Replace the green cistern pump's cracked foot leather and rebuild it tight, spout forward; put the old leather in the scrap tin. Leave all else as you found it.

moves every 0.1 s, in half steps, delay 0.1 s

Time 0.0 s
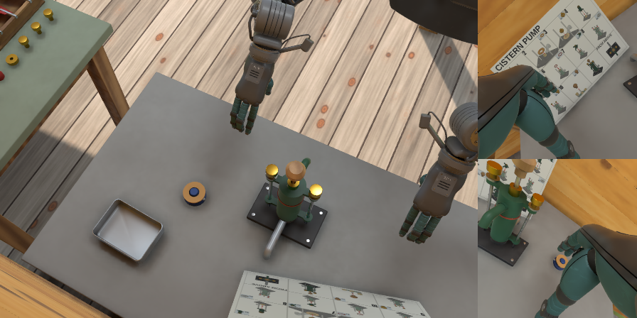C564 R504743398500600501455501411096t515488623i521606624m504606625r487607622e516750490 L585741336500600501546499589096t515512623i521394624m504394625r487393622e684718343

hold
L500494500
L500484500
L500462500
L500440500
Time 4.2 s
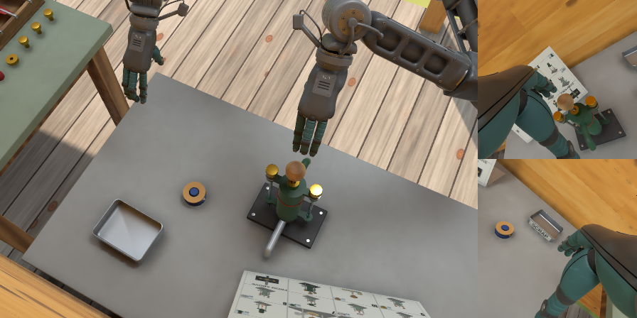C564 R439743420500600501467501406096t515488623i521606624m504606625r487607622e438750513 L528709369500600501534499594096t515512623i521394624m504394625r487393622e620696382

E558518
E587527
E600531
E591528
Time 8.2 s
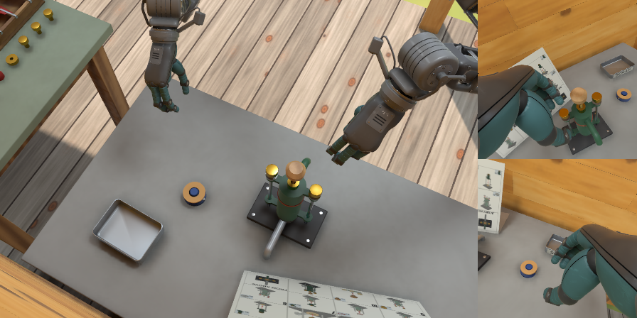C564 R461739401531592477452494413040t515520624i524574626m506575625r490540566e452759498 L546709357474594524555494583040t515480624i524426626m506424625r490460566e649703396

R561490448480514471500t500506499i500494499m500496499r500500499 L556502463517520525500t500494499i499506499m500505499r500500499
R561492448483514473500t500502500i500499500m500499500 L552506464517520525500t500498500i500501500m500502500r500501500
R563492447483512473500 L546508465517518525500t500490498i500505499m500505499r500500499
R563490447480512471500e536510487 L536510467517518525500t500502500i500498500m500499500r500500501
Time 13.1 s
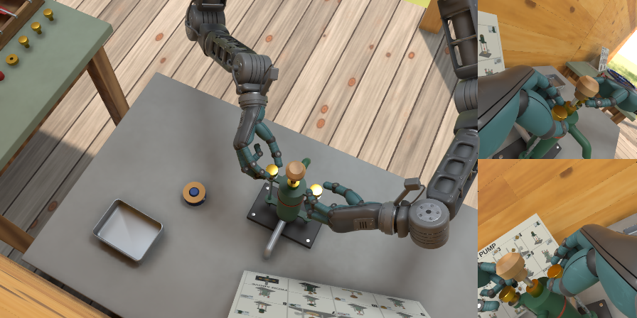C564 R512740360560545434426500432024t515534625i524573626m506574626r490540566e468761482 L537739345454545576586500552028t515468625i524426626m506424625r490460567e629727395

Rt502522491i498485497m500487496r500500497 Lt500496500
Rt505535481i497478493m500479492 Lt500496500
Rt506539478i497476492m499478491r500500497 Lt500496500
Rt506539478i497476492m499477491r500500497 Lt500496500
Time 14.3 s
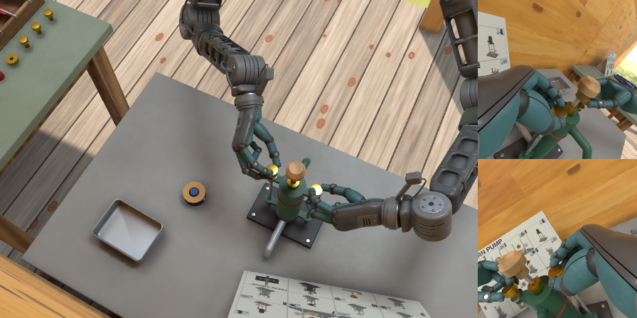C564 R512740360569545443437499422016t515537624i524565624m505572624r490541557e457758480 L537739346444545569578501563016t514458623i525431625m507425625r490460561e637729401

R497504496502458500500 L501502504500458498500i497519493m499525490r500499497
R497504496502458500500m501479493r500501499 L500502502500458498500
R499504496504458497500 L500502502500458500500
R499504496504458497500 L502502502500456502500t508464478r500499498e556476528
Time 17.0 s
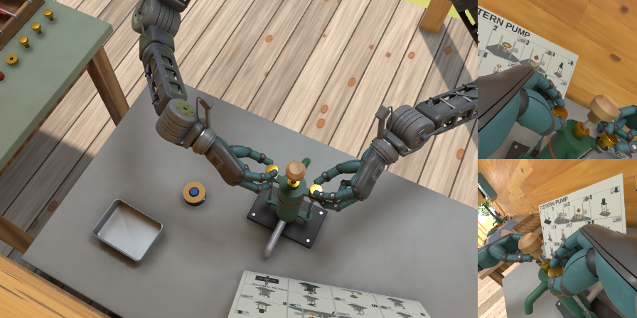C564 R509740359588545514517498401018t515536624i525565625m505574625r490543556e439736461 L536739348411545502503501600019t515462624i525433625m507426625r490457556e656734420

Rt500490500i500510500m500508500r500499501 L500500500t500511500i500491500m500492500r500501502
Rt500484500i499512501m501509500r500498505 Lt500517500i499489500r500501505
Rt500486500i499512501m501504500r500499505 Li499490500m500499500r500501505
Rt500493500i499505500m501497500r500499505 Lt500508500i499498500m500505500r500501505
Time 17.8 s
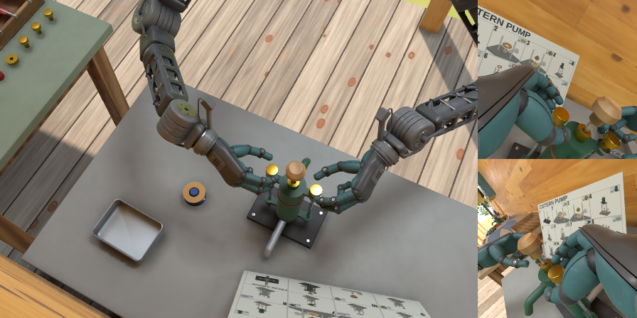C564 R511740358587547514516501401038t515521624i524573625m506574625r490541565e439735460 L536739347412547503503500600038t515479624i524427625m507426625r490459566e655733418

R502496500504518520500 L499496494494512477500
R503498504505522526500 L498496498495514472500
R503496504505522528500 L498494498494514471500
R502494500505522528500 L496494499492516469500
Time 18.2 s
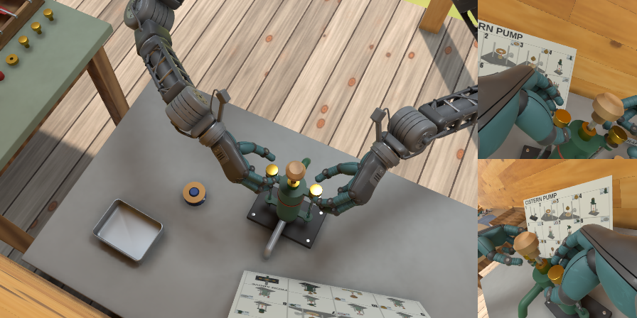C564 R511740358579561505502505400037t515521624i524573625m506573625r490540566e434731461 L536739346422563508513503599038t515479624i524427625m507427625r490459566e654727412

R502494502505524528500 L496496499492516469500
R502496502505524528500 L496496499494516469500
R504496501503522528500 L496496499494516469500
R504496501503522528500 L494496499492516469500
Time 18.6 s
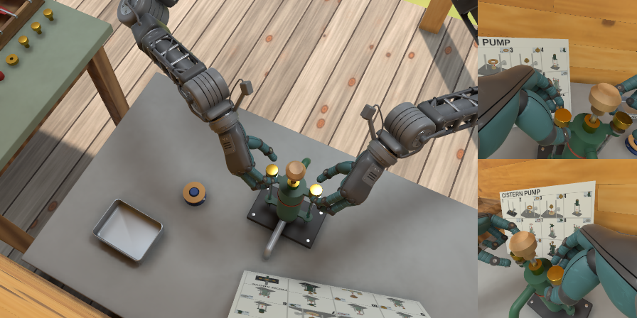C564 R511740358566575495484507402037t515521624i524573625m506573625r490540566e433726458 L536739346440579513525504597038t515479624i524427625m507427625r490459566e650723405

R504496501505524528500 L494496499492516469500t500499500m500501500
R505498503505524528500 L494496499492514469500t501486497i499506499m499507498r500500498
R506496501505522528500t500501500i500499500 L496496499492514469500t500498500i500501500m500502500r500501500
R506496501505522528500t501514498i499493499m500494499r500500498 L496496499494514471500t501483496i499509499m499509498r500500498
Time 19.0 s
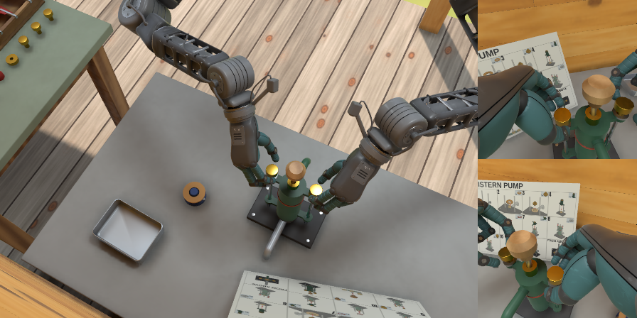C564 R511740358548587488467506406037t515521624i524573625m506573625r490540566e436723452 L535739346460591513537503593026t516472623i523431625m506431624r490460565e644720399

R506496501505522528500t500502500i500499500m500499500r500500499 L496498499496512476500t500500501i500500501m500501500r500500501
R504498501505520526500t501517496i499491498m500491498r500500498e524474463 L496498501497508484500t499505502i500499501m500498501
R504498501504518522500t500495501i501502501m500501501r500500501 L498498498498504490500t499508502
R502498500503512516500 L498500498i501498500
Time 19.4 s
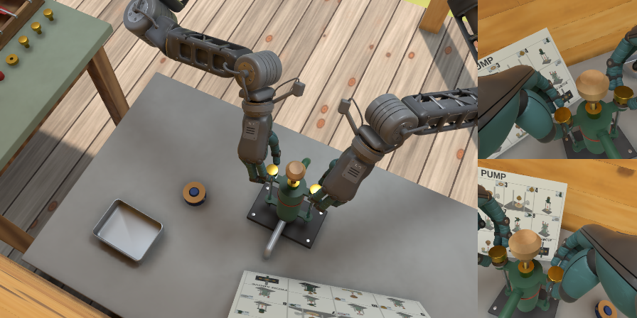C564 R511739358530594485453501412023t515530623i523568625m506568624r490540565e441719445 L535738346473595513543500590030t515475625i523430626m506430625r490460566e640718396

R502500500502506510500t500492502 Lt500502500
Rt500496501
R500500500
Lt500499500
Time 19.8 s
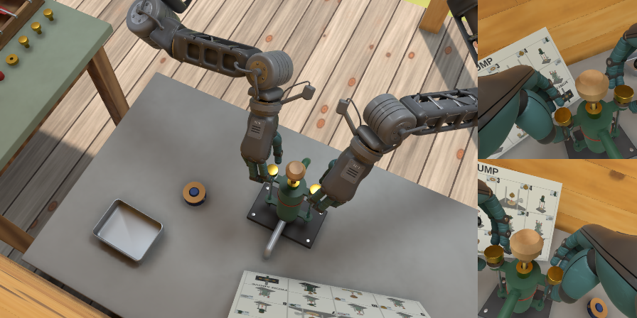C564 R511739358525596485450500413033t515523625i524570626m506571625r490540566e443718443 L535739346473596513543500590033t515477625i524429625m506429626r490460566e640718396

Rt500501500
R505500493t500504499i500498499m500499499 L503500495t500496500i499501500m500501500
R516500477t500511498i499494499m500495499r500500499 L513502483t501489498i499505499m500505499r500500499
R512500469t500504499i500497499m500498499r500499500 L510502478t500496499i500502499m500502499r500501500
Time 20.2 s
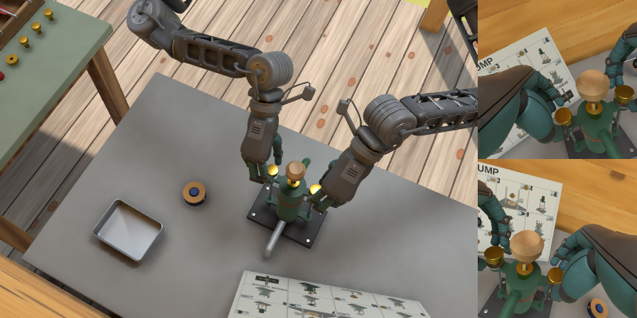C564 R512739356526596486450500413028t515526624i524568625m506569625r490540566e445717441 L536739344473596513543500590028t515474625i523430625m506431625r490460566e640718396

R491500483t501512497i499494499m500494498r500500498 L488500488t500501500i500502500m500501500r500500501
R463500507t500497501i500502501m500501501r500500501 L462498505r500500501
R452500523t498497501i500502501m500501501 L452500523
R457500532 L458502534t507499500e482502493
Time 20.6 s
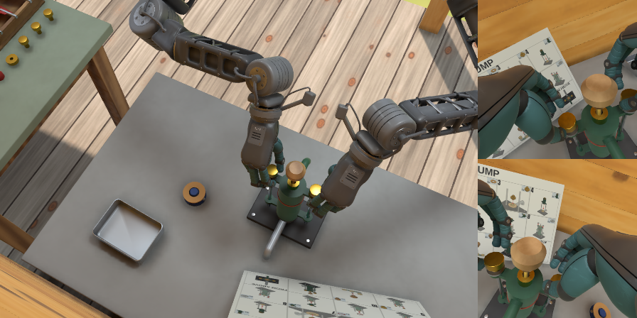C564 R510739356526595485451500413030t522522625i523567625m506567625r490540566e442718443 L533738344474596513543499590033t508480625i523432625m506432625r490460566e637718394

R479500541t490503499 L480502543t509495500
R513500534 L513500534t504496500
R543502514t500502500 L542500516t500498500
R549502493 L548500495m500501500
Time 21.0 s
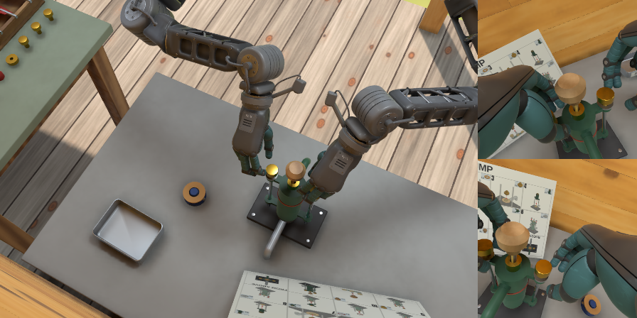C564 R508739362525596485449500414030t513525624i523572626m506568625r490540566e440719446 L532738351473595513543500590031t517474625i523432625m508424627r490460566e639718395

R553500478i501495499e537494469 L551502478m499509498
R545502471t501500500i501491499e533490471 L545502471m498513497
R522502465i500493499e521490480 L523504463m499513496
R488502470i500499500m500494499e503492493 L492502467i498509499m499504499
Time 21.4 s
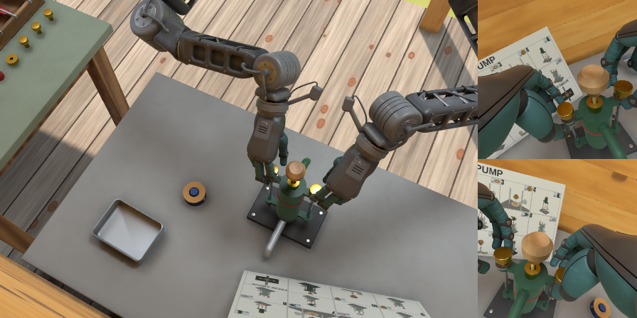C564 R516740356526596486450500413027t515526625i524566625m506569625r490540566e447717440 L540739345473596513543500590027t516474624i524430626m506434625r490460566e643717397

R459498485e481496510 L462500483m500499500
R450498507i500502500m500499500e468500522 L452498503i500501500m500497501
R458502526m500501500 L455500523t501499500i500499500
R464502535t494504499m500501500 L462502534t506495500
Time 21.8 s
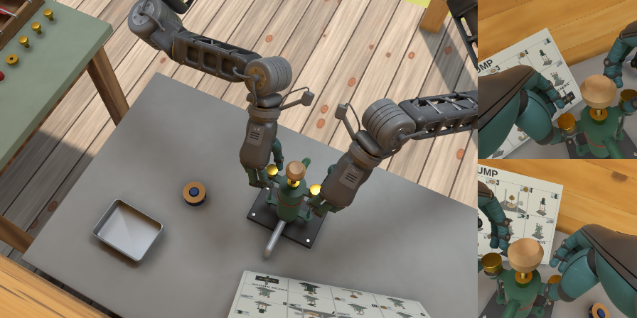C564 R510739356526595486451500413031t520521625i524567625m506567625r490540566e442717443 L533738344474596513543499590032t509480625i523433625m506433625r490460566e637718394

R481500538t494506499 L479500541t507493499
R514498532 L513500534
R545502514t500501500 L542500516t501500500
R549502493t501499500 L550502495t499501500
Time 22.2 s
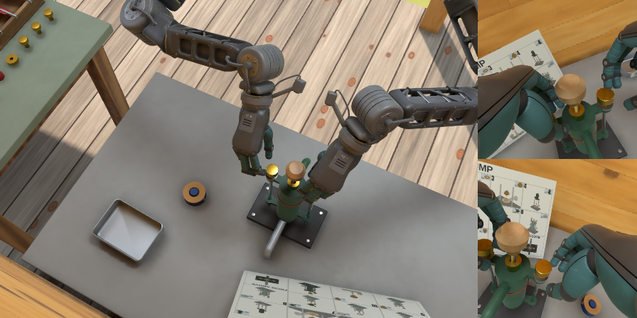C564 R508739362525596485449500414028t514527624i524572626m506568625r490540566e440719445 L532738351473595513543500590029t516473624i523432625m508425627r490460566e639719395

R555502477t501499500 L553504478m499508498
R545502471i500491499 L545504471m498512497
R522502465i499493499e521488480 L522504465i499506499m499512497
R488502470i500499500m500493499e501488494 L492502467i498510498m500503499
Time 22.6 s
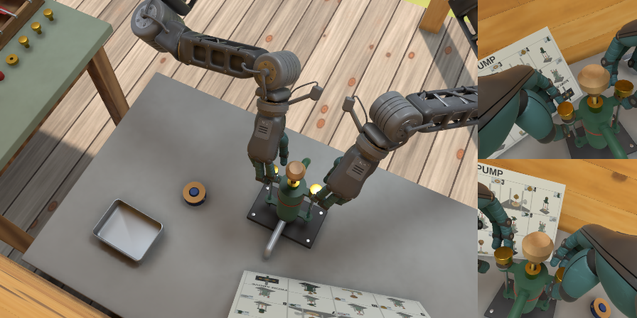C564 R516739356526596486450500413027t515526624i524566625m506570626r490540566e447718440 L540739345474596513543500590027t515474624i524430626m506434625r490460566e643717397

R459498485i500501500m500498500e481494510 L462498483i500504499m500499500
R450498507e468502524 L452498503i500501500m500497501
R458502526i500501500e463504529 L455500523i500499501
R464500533t494504499 L460504534t507496501
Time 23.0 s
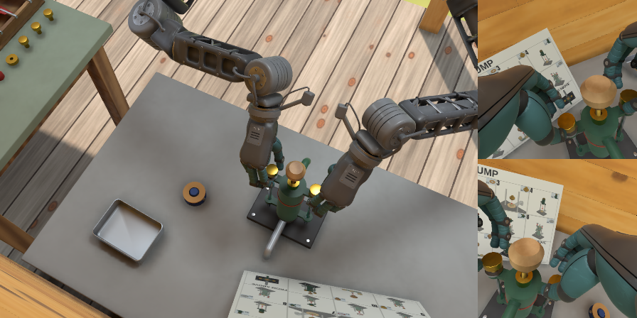C564 R510739356526595486451500413031t520521625i524567625m506567625r490540566e442717443 L533738344474596513543499590032t509479624i524433625m506433625r490460566e637718394

R481500538t494506499 L479502541t508494500i500499500
R514498532 L513500534t503496500e529494511
R543502514t500501500 L544500516t500499500
R549500493 L550500495t499500500
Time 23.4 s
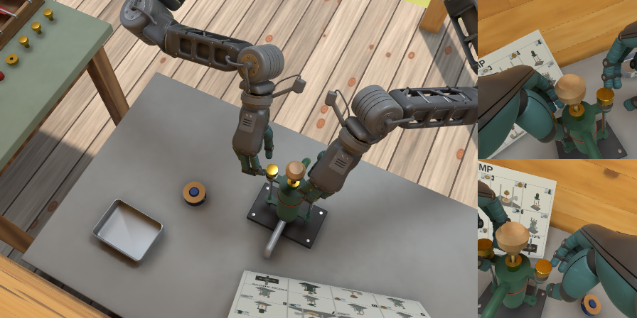C564 R508739362525596485449500414028t514526624i523572626m506567625r490540566e440718445 L532738351473595513543500590030t516473624i524432625m508425627r490460566e639718395

R555500477 L553502478t499501500m499508498
R545502471i500491499 L545504471m498513497
R522504465i500493499 L522504465i498506499m499513496
R488502470i500499500m500494498 L492502467i498510499m500504499
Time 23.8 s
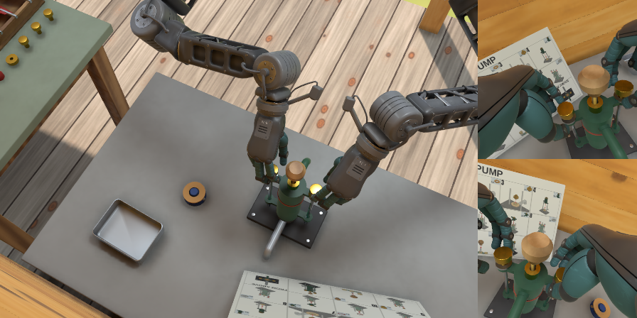C564 R516739356526596486450500413027t514526624i524566625m506569626r490540566e447718440 L540738345474596513543500590027t515474624i524430626m506434625r490460566e643716397

R461498485 L460500483i499504499m500499500
R450498507e466496523 L452500503i500501500m500497501
R456502525i500501500m500501500e460498528 L455500523i500499500m500497501
R462500534500502500500e463502529 L462502534t506495500
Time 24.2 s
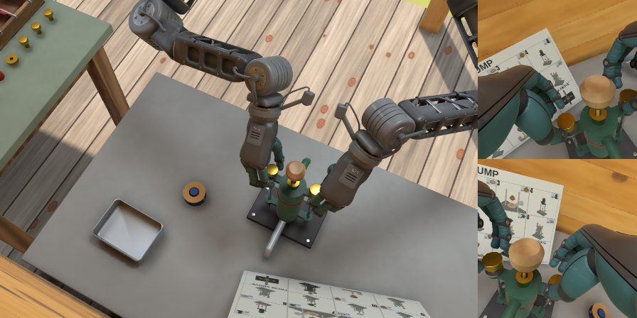C564 R510739356526595486451500413031t520521625i524567625m506567625r490540566e442717443 L533738344474596513543499590032t510480625i523433625m506433625r490460566e637718394

R483498538t494507499e477506521 L481500538t507493499
R516498532t498504499 L515498534t502497500
R543504514t500501500 L542500516
R549502493t501499500 L548500495t499501500
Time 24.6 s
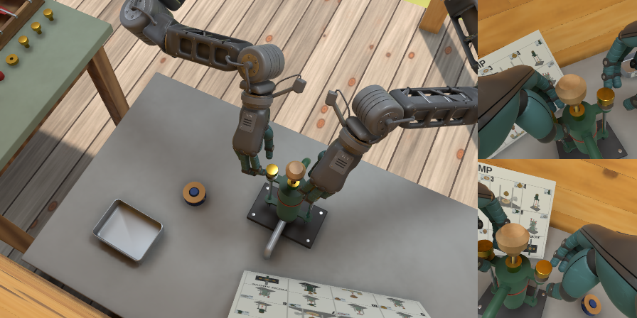C564 R509739362525596485449500414028t514527624i524572626m506568625r490540566e440718445 L532738351473595513543500590030t516474624i523433625m508425627r490460566e639718395

R553500478 L553502478m499509498
R545502471i500492499 L547504471m498513497
R522504465i499493499m501496500 L524506465m499513496
R488502470i500499500m500494499 L490504467i498509498m500503498
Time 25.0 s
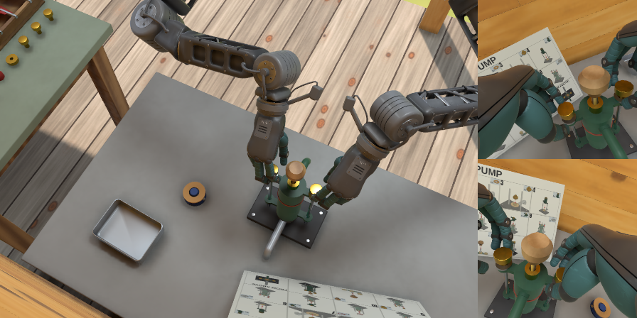C564 R516739356526595485450500413027t515526624i524567625m506570625r490540566e447718440 L540738345474596513543500590027t515474624i524430626m506435625r490460566e643717397

R459498485 L460498483i500503499m500498500
R450498507 L452498503
R458502526i500501500m500501500e460498528 L455500523i500499500
R464500535t494504499m500501500 L462502534t507495501i500499501m500499501
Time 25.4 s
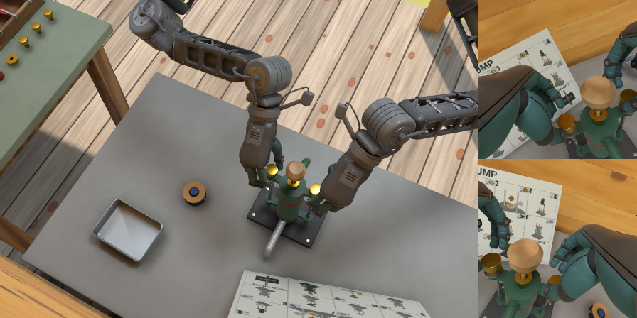C564 R510739356527595485450500413031t520521625i524567625m506567625r490540566e442718443 L533738344474596513543499590032t510480624i524433625m506433625r490460566e636718394

R481498538t493506499 L479502541t507493500
R516498532t497504499 L513500534t502496500e529494511
R545502514t500501500 L544500516t500499500
R549502493 L550500495t499501500
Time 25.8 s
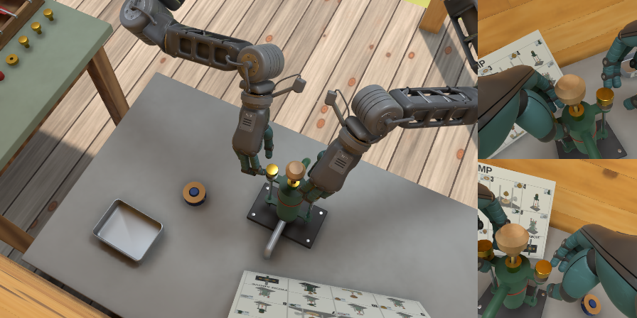C564 R509739362525596485449500414028t513527624i523572626m506568625r490540566e440718445 L532738351473595513543500590030t516473625i524432626m508425627r490460566e639718395

R553502478t502499500 L552502476m498508498
R545504471i500491499 L545504471m498513497
R522504465i500493499m501496499 L522504465m499513496
R490502469i500499500m501493499 L492502467i498510498m500503499
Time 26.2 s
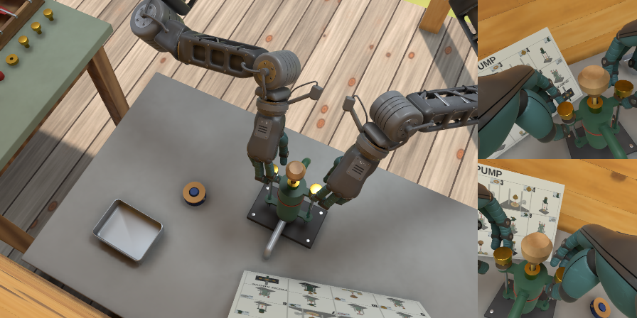C564 R516739356526595485450500413027t515526624i524566625m506570625r490540566e447718440 L540738345474596513543500590027t515474625i524430626m506434625r490460566e643716397

R459498485m500497500 L462498483i499504499m500498500
R450498507m500499500 L452498503i500501500
R456500525t498501500i500501500m500501500e460498528 L455500523i500499501
R468500526t493504500m500501500 L466502527i500499500
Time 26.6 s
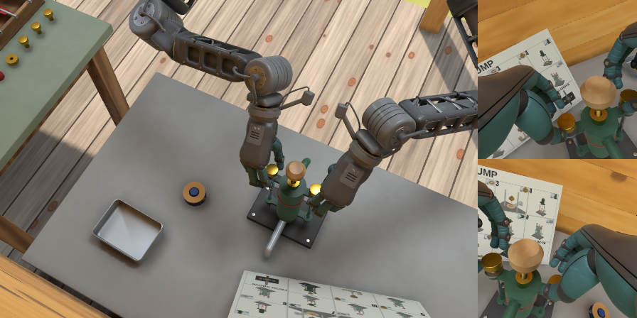C564 R510739356527595485450500413031t520521625i524567625m507567625r490540566e442718443 L533738344474596513543499590032t510479625i523433626m506432625r490460566e637718394

R497500515t493507499 L497502517t507493500i500499500
R529498503 L529500505t503496499
R535500500t500501500 L535500500t500499500
R514500499t502500500
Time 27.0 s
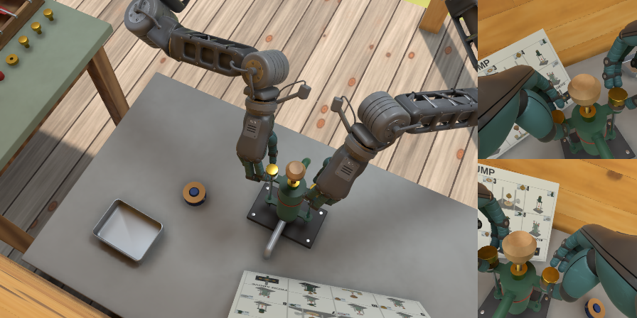C564 R512739358526595485450500413026t513527624i524568625m506568625r490540566e443718443 L535738347474596513543500590027t516473624i524431626m506432625r490460566e640718395

Rt502499500 Lt499501500
hold
R507502495 L507500495
R516500477 L518500478
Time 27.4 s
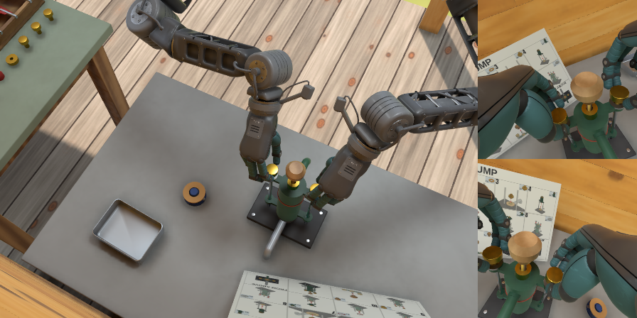C564 R512739358526595485450500413027t515526624i524568625m506568625r490540566e443718443 L535738346473596513543500590028t515474624i524432626m506432625r490460566e640718395

R511500470 L515500471
R489498484 L491500483
R465500509 L464500505
R454500525 L452500523
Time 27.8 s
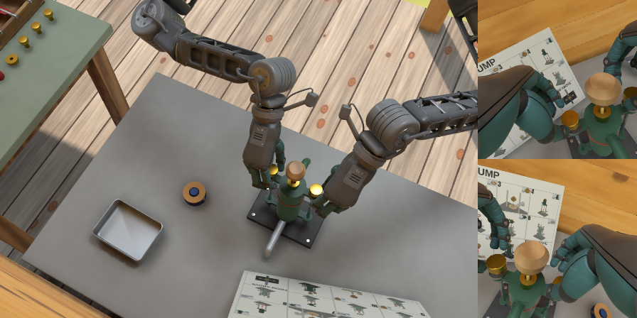C564 R511739355526595485450500413030t519523625i524568625m506568625r490540566e444717442 L535738343474596513543500590031t510478624i524432626m506432625r490460566e638718394

R460500534t495504500 L458502534t506496500
R481500538t493507499e473500521 L481502540t507493500
R515500534t497505499 L513500534
R541500515t500501500 L539500515t500499500
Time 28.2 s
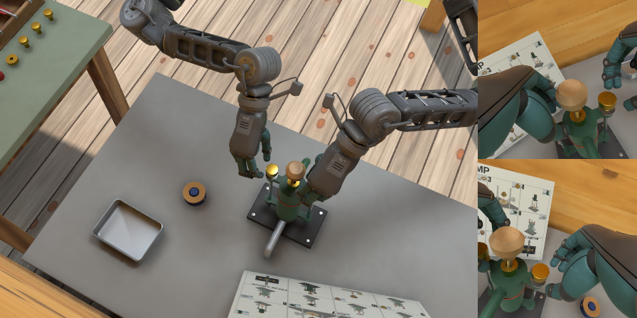C564 R507739362526595485450500414026t514527624i524568625m506568625r490540566e439718446 L530738350473595513543500590027t516474624i524432626m506431625r490460566e637719395

R548502493t501499500 L548500495t499501500m500501500e541484515
R553502478 L553502478t499501500m499507499
R547502471t501499500i500492499 L547502471m498512498
R522502465i500493499 L522504465i499506499m499512497
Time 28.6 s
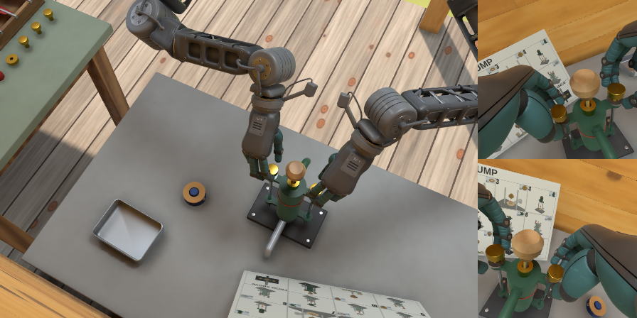C564 R515738358526596485449500414030t514526624i524568625m506573626r490540566e446718441 L538738347473595513543500590032t515474624i525425627m506431626r490460566e644716397

R488502470i500498500m500494499 L490502467i498509498m500503499
R459500485i500501500 L460500483m500499500
R452498507 L452498503i500501500m500497501
R456500525 L455500523i500499501
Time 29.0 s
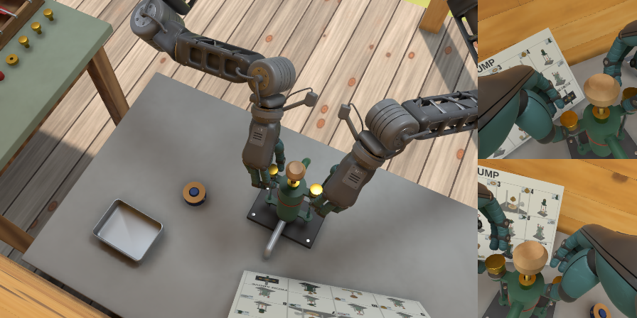C564 R511739355526595485450500413030t520522625i524567625m506567625r490540566e444717442 L534738343474596513543500590031t509479624i523434625m506433625r490460566e638717394

R462500534t494505499m500501500e463500529 L462502534t507495500
R481500538t493507499e475500521 L481500538t508492500i500499500
R517500534 L513500534t503496500
R544502516t500501500 L542502516t500499500
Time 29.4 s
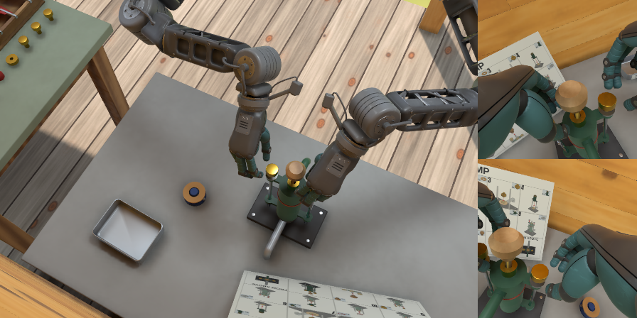C564 R507739362526595485450500414026t513527624i524568625m506568625r490540566e439718446 L530738350473595513543500590026t517473625i523432625m506432626r490460566e637718395

R549500493t501499500 L548500495t498501500
R552502476t502499500 L552502476m499508498
R547502469i500492499 L547502471m498512497
R520502466i500493499m500496499 L524504465i499505499m499512496
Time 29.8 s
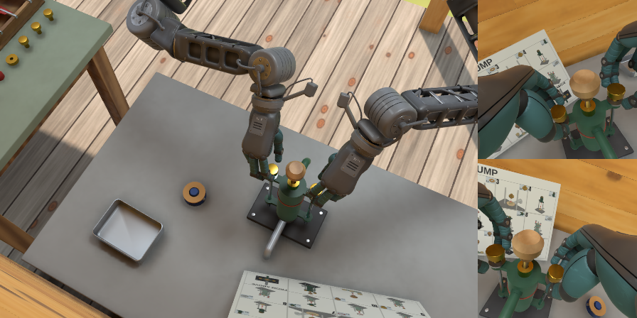C564 R515738358525596485449500414030t515526624i524569625m506573626r490540566e446718441 L538738347473595513543500590031t515474625i525425626m506431626r490460566e643717397

R488502470i500498500m500494499 L490502467i498509499m500503499
R459498485i500501500 L460500483m500498500
R452498507e465496521 L452500503i500501500
R458500524m500501500 L455500523i500499500
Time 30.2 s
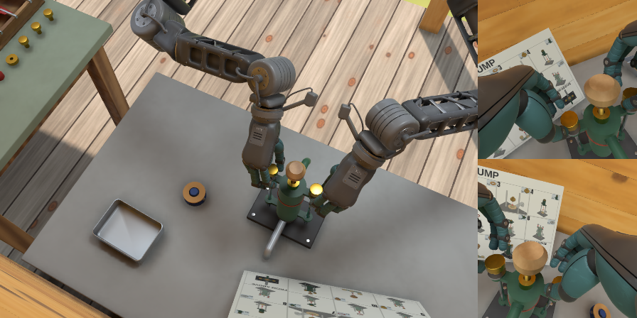C564 R511739355526595485450500413030t520523625i524567625m506567625r490540566e444717442 L534738343474596513543499590030t509478625i523434625m506433625r490460566e638718394

R464500533t494504499m500501500 L460500534t507495500
R481500538t493506499 L479500541t509493499i500499500e505500503
R515500534 L513500534t503496499
R543502514t500501500 L544502516t500499500
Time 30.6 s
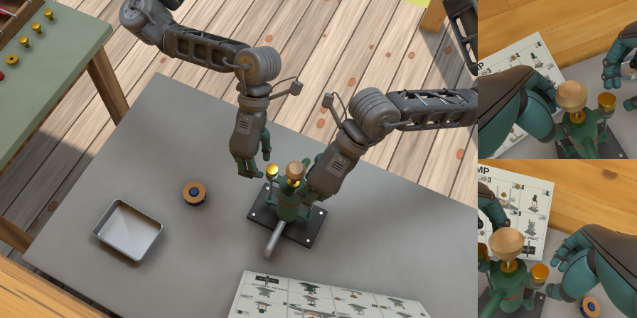C564 R507738362526595485450500414026t514527624i524568625m506568625r490540566e439718446 L530738350473596513543500590026t517473624i523432625m506432625r490460566e637718394

R549500493t501499500 L550500495t498501500
R552500476i501495500 L552502476m499508498
R545502471t501499500i501492499 L545502471m498512497
R520504466i500493499m501496499 L522504465m499512497
